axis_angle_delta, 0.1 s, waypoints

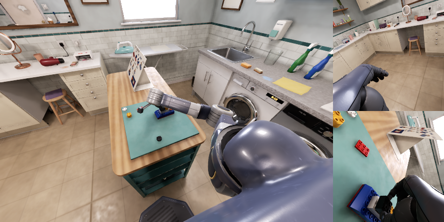R 565 -311 85, -5 -43 -90, 99 -13 1, 13, tips 15 28 124, 15 68 125, 6 45 63, -10 43 56, -22 41 51. L 234 390 246, 35 -17 -92, -79 -58 -19, 96, tips 15 12 123, 21 -106 124, 4 -106 125, -13 -107 122, -28 -104 102. Base. Head -33 45. Camera 100 -44 591, 59 -39 -71, -55 -84 0

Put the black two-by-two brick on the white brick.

right position: 0.0 -0.1 -0.4; rotation: 0.44 0.47 0.77 0.7; gripper: 0.1; thumb: 0.3 2.4 -0.8; index: 0.4 -2.5 -0.9; middle: 0.0 0.0 0.0; ring: 0.0 0.0 0.0; little: 0.1 -0.1 0.1
left position: 0.0 0.0 0.0
base: 0.0 0.0 0.0
head: 0.4 0.0
